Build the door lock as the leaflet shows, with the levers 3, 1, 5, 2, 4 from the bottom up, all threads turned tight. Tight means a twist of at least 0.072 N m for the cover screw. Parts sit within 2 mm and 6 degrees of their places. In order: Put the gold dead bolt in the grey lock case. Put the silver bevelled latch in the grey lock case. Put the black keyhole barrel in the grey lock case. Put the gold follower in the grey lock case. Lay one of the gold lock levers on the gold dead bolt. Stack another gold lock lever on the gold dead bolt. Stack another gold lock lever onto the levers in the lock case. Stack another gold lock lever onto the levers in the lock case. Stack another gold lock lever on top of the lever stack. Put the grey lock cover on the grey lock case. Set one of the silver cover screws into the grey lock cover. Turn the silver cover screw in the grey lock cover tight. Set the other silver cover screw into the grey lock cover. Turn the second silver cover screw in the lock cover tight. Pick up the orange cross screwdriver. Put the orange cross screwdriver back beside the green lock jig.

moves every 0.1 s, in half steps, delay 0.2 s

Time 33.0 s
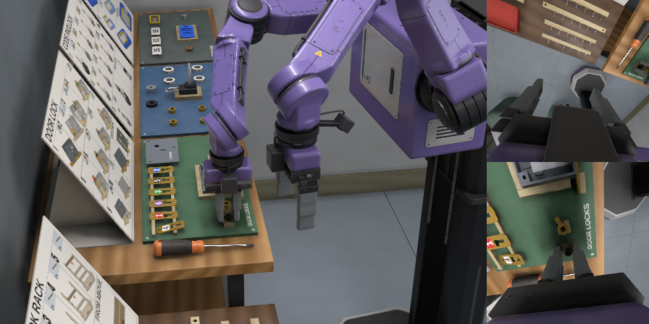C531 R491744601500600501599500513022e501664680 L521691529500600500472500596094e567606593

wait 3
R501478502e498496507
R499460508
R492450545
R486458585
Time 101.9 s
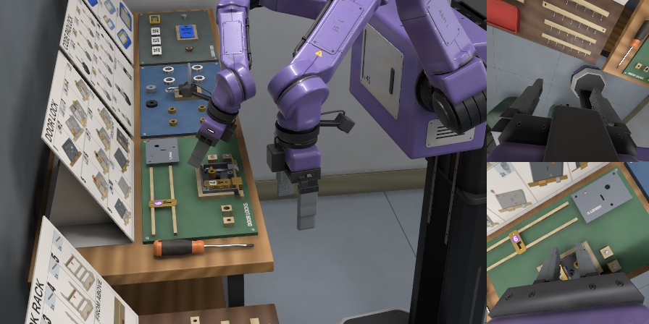C531 R470736649460591511527501596048e499660722 L521691529500600500472500596094e568607593

R453502566477590475500e509506534
R448502567475590479500e511510540
R444504568473588483500e514510543
R444506568474580487500e514516543
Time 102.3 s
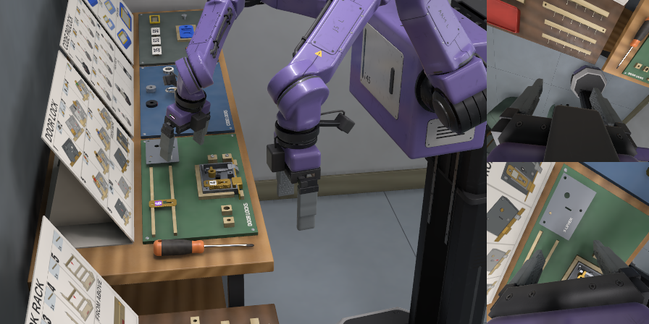C531 R461736661484597516573501569094e500659727 L521691529500600500472500596094e567606593

R445510562477568490500
R459514545483546495500
R476520527490528497500
R492520509
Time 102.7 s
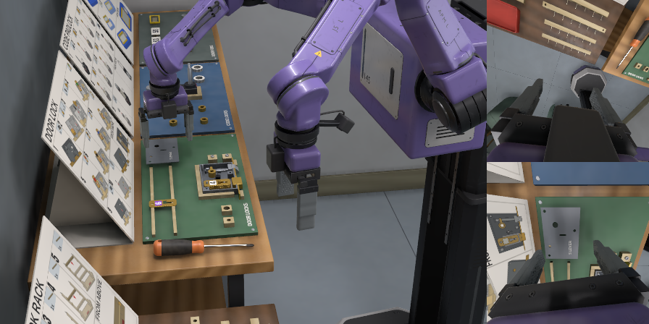C531 R452737672499600505597500526094e502662734 L521691529500600500472500596094e567607593

R497514502
R499508498
R500506500
hold
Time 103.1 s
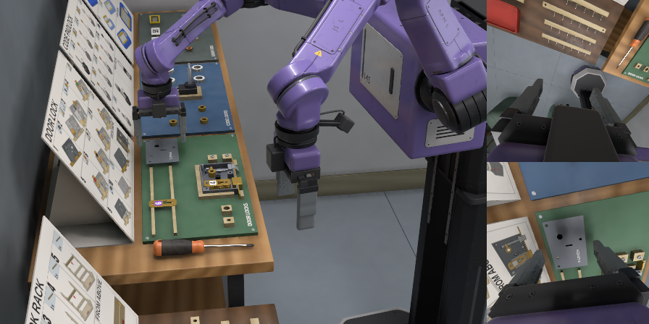C531 R449740676500600500599500514094e503663736 L521691529500600500472500596094e567606593

hold
hold
hold
hold
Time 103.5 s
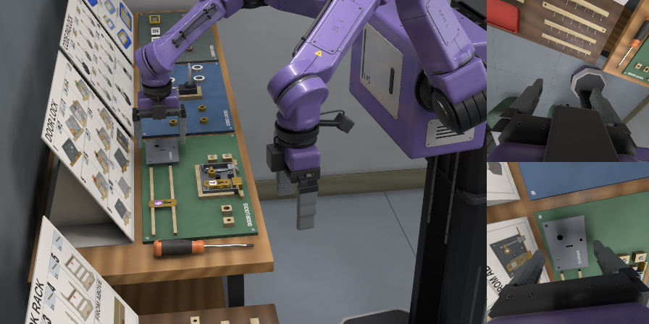C531 R449741676500600500599500514094e503664736 L521691529500600500472500596094e567606593

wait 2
R500506500498502501494
R500512497
R500520497
R499522498500502500500
R500522500
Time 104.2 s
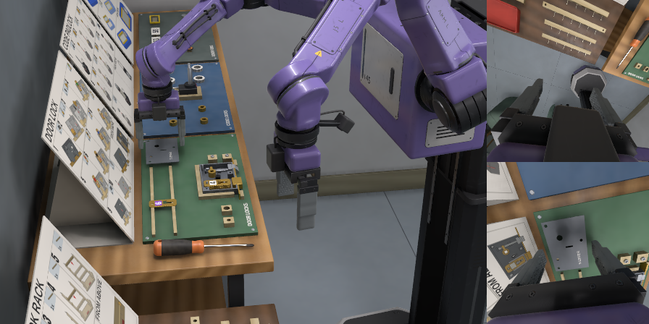C531 R449742675500600500599500513088e503664736 L521691529500600500472500596094e567606593

R500518500
R502512499
hold
R500502500
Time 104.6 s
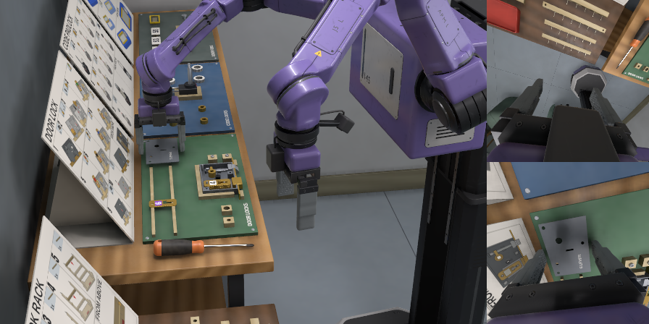C531 R449746675500600500599500512088e502665735 L521691529500600500472500596094e567606593

hold
R500500500500500500460
R500500500500500500460
R500500500500500500460
R500500500500500500490
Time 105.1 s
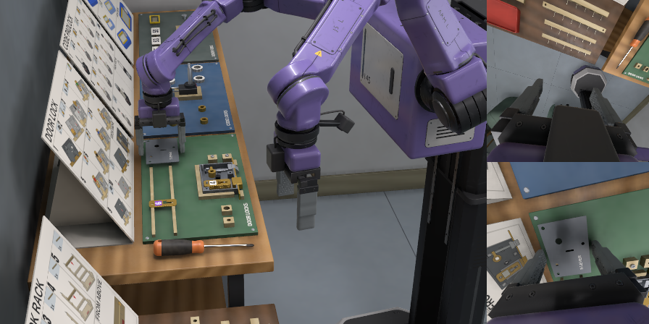C531 R448747675500600500599500512079e502666735 L521691529500600500472500596094e567606593

R500500500500500500490
R500500500500500500490
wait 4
R502476499
R508450494
R533432468e506472508
R568434441
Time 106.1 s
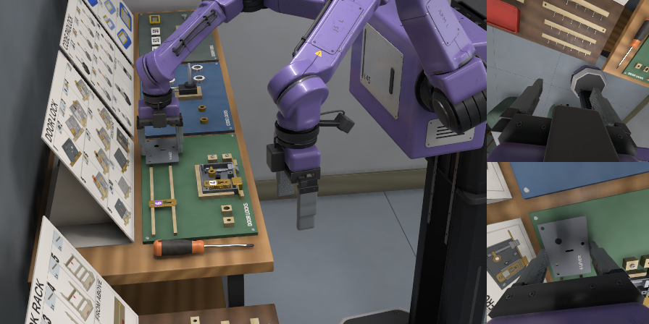C531 R449746675500600500599500512077e502665735 L521691529500600500472500596094e567607593

R597454413
R610476400
R614494396e486480457
R613500397e485484448
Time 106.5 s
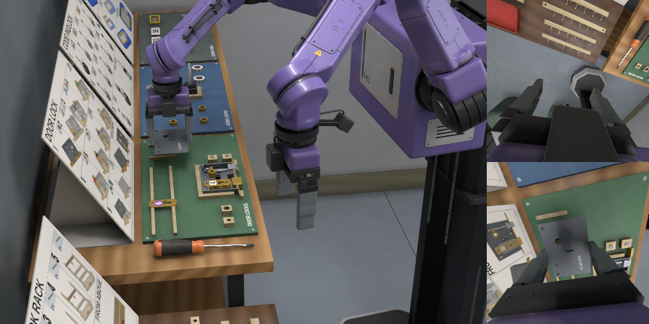C531 R457735667499600500599501512077e503660735 L521691529500600500472500596094e567606593

R603502411e486490450
R585506424
R557512450
R533518471
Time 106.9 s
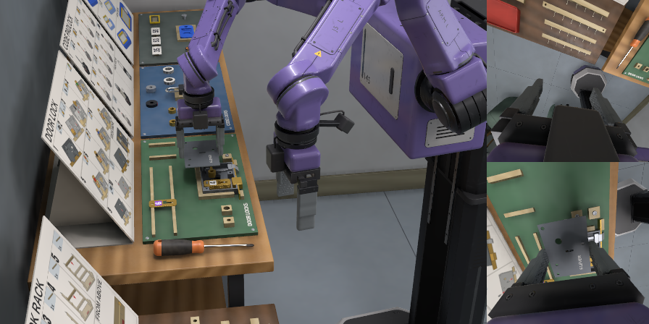C531 R476735650499600500599501512077e500656727 L521691529500600500472500596094e567607593

R513518487
R505514496
R500508500
hold
